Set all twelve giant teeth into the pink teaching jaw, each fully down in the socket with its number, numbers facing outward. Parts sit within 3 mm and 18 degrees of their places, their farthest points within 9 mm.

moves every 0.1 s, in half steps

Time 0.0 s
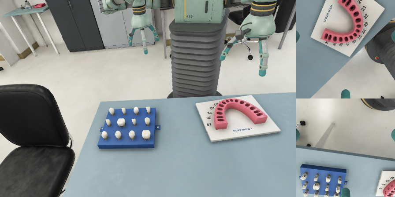C540 R483594466500600500591500459142t500418647i571541647m429541647e438552517 L575583387500600500409500541142t500582647i571459647m429459647e630534431

R501498503 L501498503
B503500504
B509498515
B518497530
B527496544
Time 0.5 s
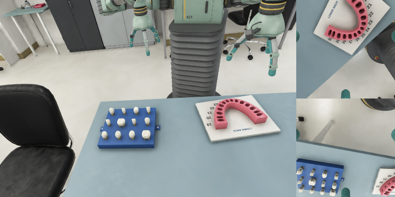C540 R485593458500600500593500464142t500418647i571541647m429541647e437553508 L582583384500600500407500536142t500582647i571459647m429459647e633534431

B535495556
B541494565
B545495572
B546495574
B546495574
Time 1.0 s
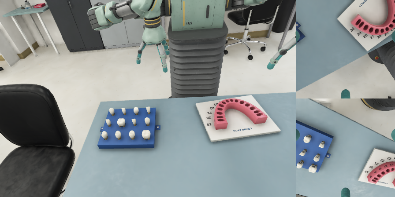C540 R499594418500600501599500488142t500418647i571541647m429541647e440553458 L612584371500600500401500511142t500582647i571459647m429459647e648534430

B543495570
B539495564
B533495554
B526496541
B517498527
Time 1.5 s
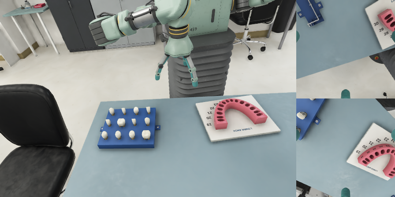C540 R518594391500600501600500508142t500418647i571541647m429541647e453552415 L638584367500600500400500491142t500582647i571459647m429459647e663534433

B507499512
hold
hold
hold
hold
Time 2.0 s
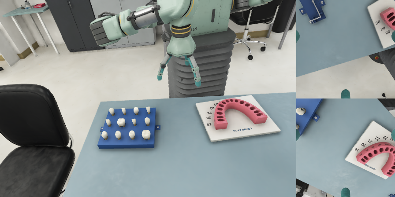C540 R519593391500600500600500510142t500418647i571541647m429541647e455552411 L639583368500600500400500490142t500582647i571459647m429459647e665534434

hold
hold
hold
hold
hold
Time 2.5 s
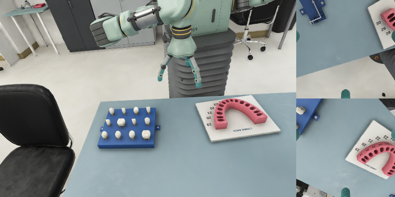C540 R519594390500600500600500510142t500418647i571541647m429541647e455552411 L639583368500600500400500490142t500582647i571459647m429459647e664534433

hold
hold
R488504503498504499500t500507500i494496500m506496500 L509498504
R473510507496508500500t500512500i490494500m510494500 L522498505
R450522513494516499500t500511500i490495500m510495500 L536496507
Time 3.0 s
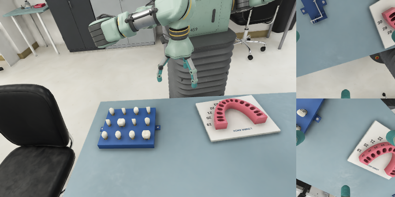C540 R517595390500600499600500507133t500425647i564537647m435537647e453553412 L641583368500600500400500490142t500582647i571459647m429459647e665534434

R434530516491522500500t500509499i491495499m509495499 L542496508
R414540520489528500500t500506500i491495500m509495500 L541496507
R401544521487532499500t500505500i492495500m508495500 L532498506
R393548522487534499500t500505500i496498500m504498500 L518498504
R394548520487536499500t500507500i497498500m503498500 L507498503
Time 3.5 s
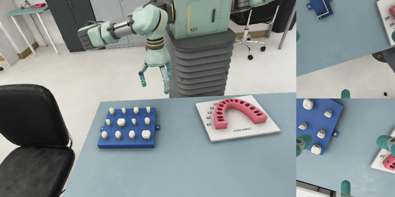C540 R496605394500599490599499483105t500438647i552530647m448530647e435561426 L649583369500600500400500490142t500582647i571459647m429459647e668534436

R396548521487536499500t500504501i489494500m511494500
R396548521486534496500t500499500i499499500m501499500
R395548523486534496500t500501500i496498500m504498500
R398546522486532496500i504502500m496502500
R407542522486530496500
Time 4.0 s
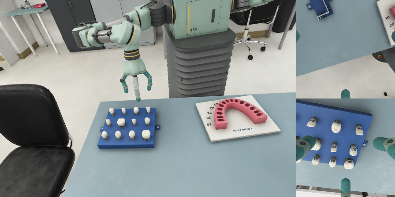C540 R474616398499598481591493459096t500441647i547527647m453527647e419568450 L649583369500600500400500490142t500582647i571459647m429459647e668534436

R417538518489528495500
R434530514491522496500
R449522512493518497500
R470512508
hold
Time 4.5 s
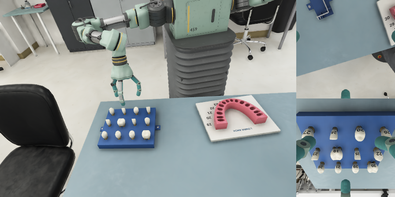C540 R459623401498597474583487445099t500442647i550529647m450529647e413567468 L649583369500600500400500490142t500582647i571459647m429459647e668534436

hold
hold
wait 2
R503496503 L502496505
R503494503 L502494505
L502496505
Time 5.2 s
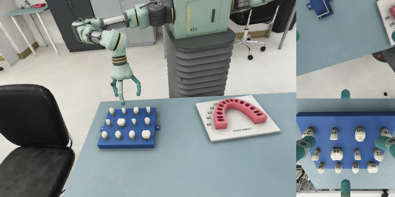C540 R459622401498597474583487445099t500442647i550529647m450529647e413567468 L649583369500600500400500490142t500582647i571459647m429459647e668534436

hold
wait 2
R499498502t500510500i493496500m507496500
R499498502502498501500t500513500i490494500m510494500
R495500502504494502500i490494500m510494500
R496502500505490502500t500506500i490494500m510494500
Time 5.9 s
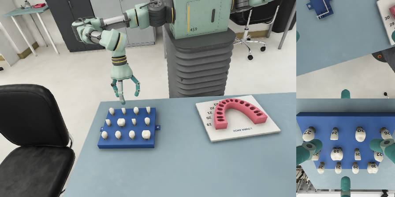C540 R459623401498597475583488446082t500452647i543525647m457525647e413567468 L649583369500600500400500490142t500582647i571459647m429459647e668534436

R492502499506488501500t500511500i489494500m511494500
R492504499508486501500t500512500i489494500m511494500
R489504500510484502500t500513499i489494499m511494499
R489506500511482505500t500513499i489493499m511493499
R487506499509480504500t500505499i498498499m502498499
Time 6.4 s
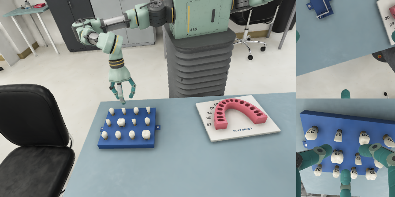C540 R457624401499598481589492455047t500468647i527516647m473516647e413567466 L649583369500600500400500490142t500582647i571459647m429459647e668534436

R487508499510480502500t500509497i489494496m511494496
R487508499510480502500t500502500i498499500m502499500
R489510500513480501500t500502501i498499501m502499501
R494512499513478501500t500501502i499500502m501500502
R496514500513480501500t500505498i492496497m508496497
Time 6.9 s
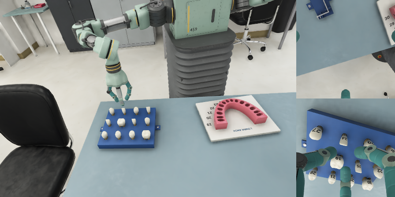C540 R454627400500600491596497471032t500476646i521512646m479512646e414568464 L649583369500600500400500490142t500582647i571459647m429459647e668534436

R496514500510480502500t500518491i477487487m523487487
R496514500510480502500t500504498i495497498m505497498
R497514501509480500500t500507498i492495496m508495496
R500516500509484500500t500490506i512507507m488507507
R499524502506490501500
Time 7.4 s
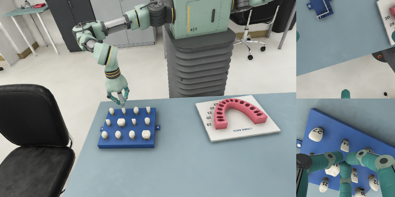C540 R453631400500600499599500486007t500486643i509505642m491505642e415570460 L649583369500600500400500490142t500582647i571459647m429459647e668534436

R499534502t500492503
R499538502
R501534503
R502526501498500499500
R502520501
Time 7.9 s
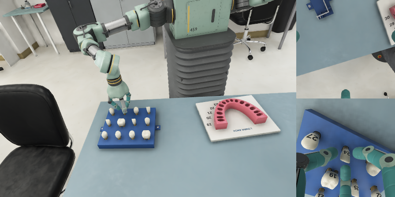C540 R453639400500600500599500488027t500478646i519511647m481511647e415572459 L649583369500600500400500490142t500582647i571459647m429459647e668534437

R501512503
R501504503
hold
hold
R502500501t500504500i496498500m504498500
R500502500
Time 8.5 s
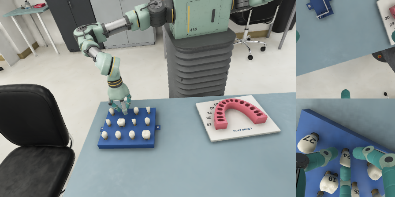C540 R453641400500600500599500488026t500479646i518510647m482510647e415573459 L649583369500600500400500490142t500582647i571459647m429459647e668534437

Rt500504500i495497500m505497500
Rt500504500i495497500m505497500
Rt500504500i495497500m505497500
R501494503t500504500i495497500m505497500
R501482503t500501500i498499499m502499499
